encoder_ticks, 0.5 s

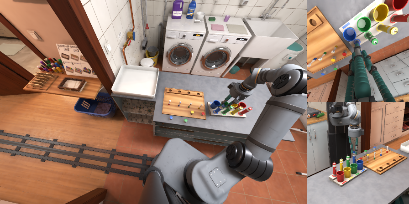R joints 29 -36 43 90 -14 55 -48, 611 -20 158, 0 0 -100, 65 -76 0, 27. Torso joints 822. Base. Camera -5 207 839, 41 29 -87, 57 -82 0
2376,1634,2535,3072,1883,2672,1507,27,822,0,0,2048

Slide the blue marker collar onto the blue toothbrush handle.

2378,1631,2552,3077,1892,2645,1516,23,822,0,0,2048
